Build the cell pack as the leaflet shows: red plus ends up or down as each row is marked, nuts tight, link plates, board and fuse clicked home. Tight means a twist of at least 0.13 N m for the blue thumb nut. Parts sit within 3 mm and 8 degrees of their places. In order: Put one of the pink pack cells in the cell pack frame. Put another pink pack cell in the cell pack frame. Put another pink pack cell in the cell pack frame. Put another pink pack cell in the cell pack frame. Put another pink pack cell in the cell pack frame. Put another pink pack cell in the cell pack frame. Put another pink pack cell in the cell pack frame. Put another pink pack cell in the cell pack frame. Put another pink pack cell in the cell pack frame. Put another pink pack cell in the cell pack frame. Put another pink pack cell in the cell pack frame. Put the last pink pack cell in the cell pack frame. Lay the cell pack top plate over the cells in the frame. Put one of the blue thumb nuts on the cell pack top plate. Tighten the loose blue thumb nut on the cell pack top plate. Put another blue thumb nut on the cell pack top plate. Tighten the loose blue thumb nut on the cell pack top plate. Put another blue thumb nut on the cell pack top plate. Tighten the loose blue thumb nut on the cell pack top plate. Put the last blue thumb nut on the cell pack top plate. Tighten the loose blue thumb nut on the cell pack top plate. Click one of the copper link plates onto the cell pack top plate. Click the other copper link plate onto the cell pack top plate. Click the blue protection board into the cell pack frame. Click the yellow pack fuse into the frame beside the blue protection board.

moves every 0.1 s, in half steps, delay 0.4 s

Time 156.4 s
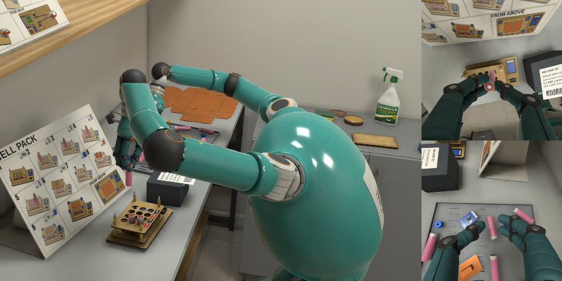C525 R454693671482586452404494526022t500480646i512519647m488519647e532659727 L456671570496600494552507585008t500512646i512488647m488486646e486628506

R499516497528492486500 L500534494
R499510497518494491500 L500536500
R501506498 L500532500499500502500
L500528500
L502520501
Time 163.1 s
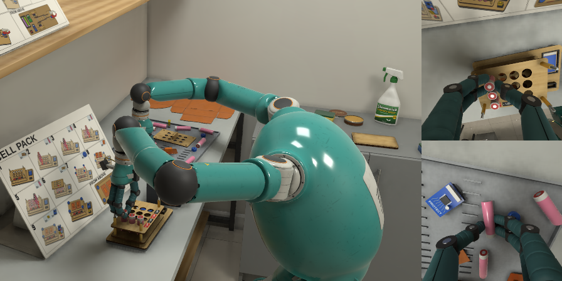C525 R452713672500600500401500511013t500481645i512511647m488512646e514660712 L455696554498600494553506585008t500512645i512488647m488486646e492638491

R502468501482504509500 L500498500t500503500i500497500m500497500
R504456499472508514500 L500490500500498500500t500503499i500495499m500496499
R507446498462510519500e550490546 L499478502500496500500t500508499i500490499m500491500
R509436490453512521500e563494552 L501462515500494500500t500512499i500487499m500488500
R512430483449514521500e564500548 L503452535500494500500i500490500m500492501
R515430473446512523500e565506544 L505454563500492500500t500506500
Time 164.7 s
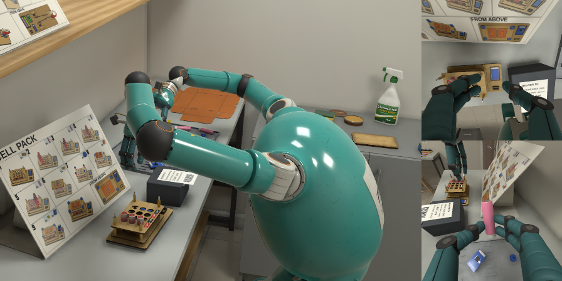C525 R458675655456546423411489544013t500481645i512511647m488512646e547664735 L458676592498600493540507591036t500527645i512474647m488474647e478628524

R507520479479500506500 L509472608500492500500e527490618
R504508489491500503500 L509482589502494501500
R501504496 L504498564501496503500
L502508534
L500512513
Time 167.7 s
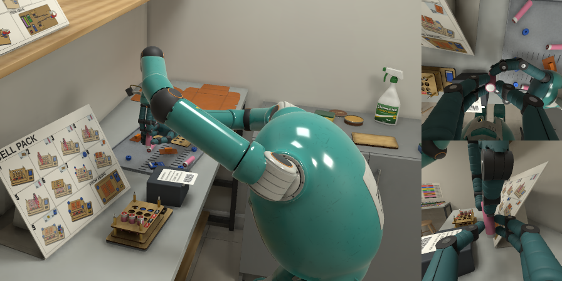C525 R462684640451500413413500549016t500480645i512512647m488514647e553696730 L463672638497600492528508596009t500514645i512489646m488488647e482625571

Rt500503500m500503500
hold
hold
R503500503 L497498495
R505500510 L495498490
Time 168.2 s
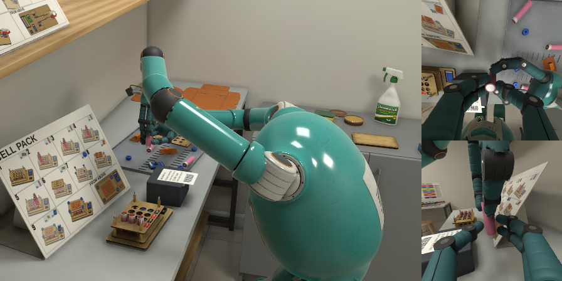C525 R462684640451500413413500549022t500478645i512516647m488517647e553695730 L463672638497600492528508596009t500514645i512489646m488488647e482625571

R508500521501500496500 L493498477
R510502535502500492500 L490498459
R507504557506502483500 L494496435
R501506576512502470500 L499496413
R495504593518504457500e523396533 L505496394
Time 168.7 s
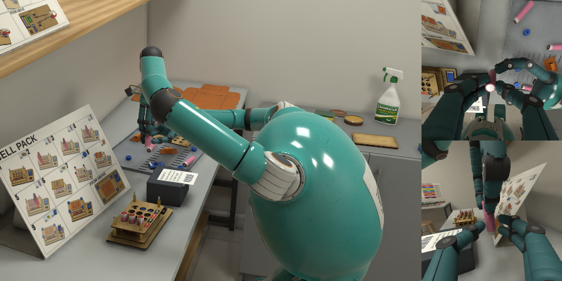C525 R463683642451500413413500549021t500480645i512519647m488519647e554696730 L462672636497600492528508596009t500514645i512489646m488488647e481625570

R489504606521508450500e515384526 L509498381t500491497i500505498m500509497
R486506613522512446500 L512498373t500490496i500506497
R483508616524514445500 L514500372i500507497m500510496
R483508616526518445500 L514500372t500490496e527502378
R484508615526522447500 L514500374i500506498e538502382
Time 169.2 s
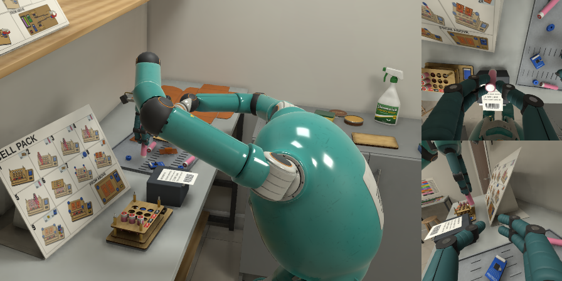C525 R464685662451522416417518553021t500480645i512519647m488519647e561681737 L462671614497600493528508596009t500514645i512489646m488488647e477624549

R485508617527524450500 L514498374
R483508616529526450500 L512500378
R482510614530530453500 L511506394
R480510613531532455500 L509514415
R481512611533534458500 L506522443t500491496i500505498
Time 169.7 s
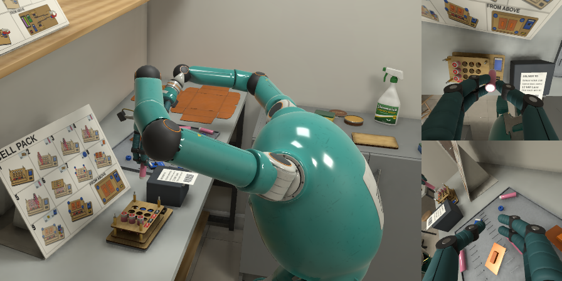C525 R460688694460562432443541571021t500480645i512519647m488519647e558661738 L466671579497600493528507596008t500514645i512490646m488488647e483624515

R481516605534536461500 L504530468t500493497i500503499m500508497
R483524585537536464500 L502536488
R486532563538536466500 L499538497
R488536536536534472500 L500536500
R491538516530530478500 L500532500e501504496
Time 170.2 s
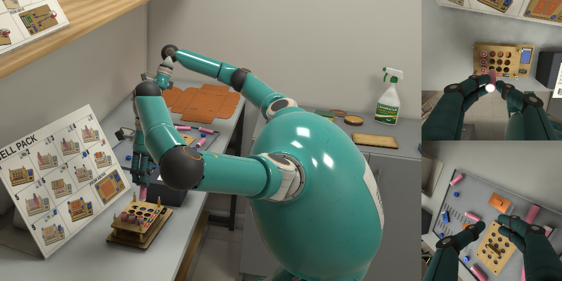C525 R457691726478590462485535592021t500480645i512519647m488519647e543656732 L468675556498600493528508596008t500514645i512490646m488488647e495630493

R493532502524520485500 L500522500e503498499
R496522499516512490500 L500512500
R499512497508506496500
L500502500
hold
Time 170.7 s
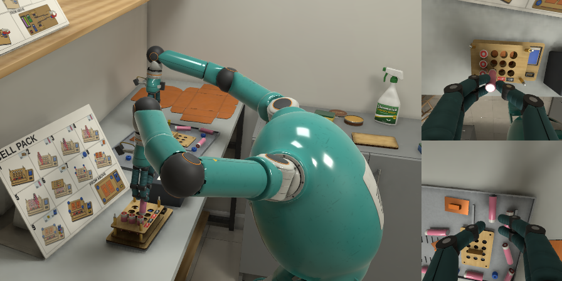C525 R455699739497600495521506598021t500480645i512519647m488519647e529654725 L468684555498600492528508596009t500514645i512490646m488488647e495633490

hold
R498508499 L500502500
R499520497500502500500 L500504500499500497500
R497532495500504500500e503506503 L499508502499500496500
R497538495500504500500 L497510501
R499536497 L500512500501500498500
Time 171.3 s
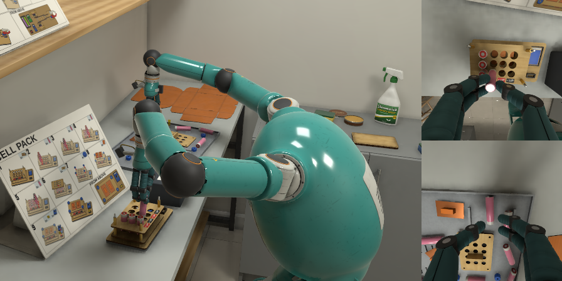C525 R455701739500600500524500597021t500480645i512519647m488519647e527655724 L468685555498600493528508596009t500514645i512490646m488488647e496633490

R499534497 L500512500
R500526500 L500510500
R500516500 L500508500
L500508500t500491497i500505498m500509497
Lt500491496i500506497m500510496
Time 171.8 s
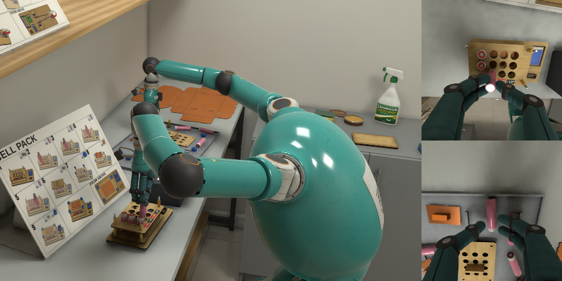C525 R455709738500600500527500596021t500480645i512519647m488519647e528657724 L468688556500600492528507596009t500514645i512490646m488488647e495633490

Lt500490496i500506498m500511496
Rm500501500
hold
L500500500
L500496500
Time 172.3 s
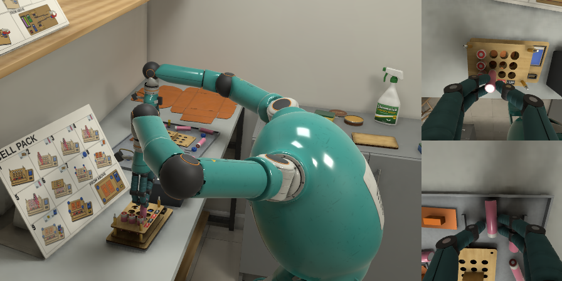C525 R455713738500600500527500596021t500480645i512519647m488518647e528659725 L468688556500600493528507596008t500514645i512490646m488488647e495634490

L500496500
R499502502
L501500498t500492497i500505498m500509497
L501504498t500493498i500504499m500508497
L500508500
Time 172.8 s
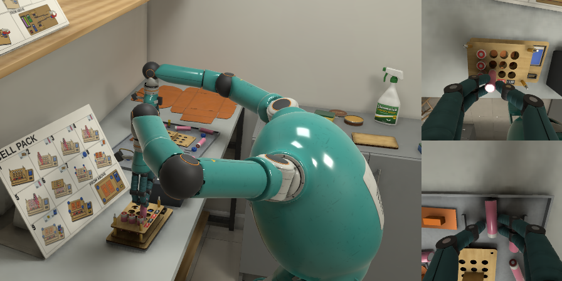C525 R455713738500600500527500596021t500480645i512519647m488519646e528659725 L468688556500600492528507596008t500514645i512490646m488488647e495634490

L499508502
L500508500t500492497i500504498m500509497
Rm500501501 Lt500491497i500505498
Lt500490496i500506498m500511496
Li500506498
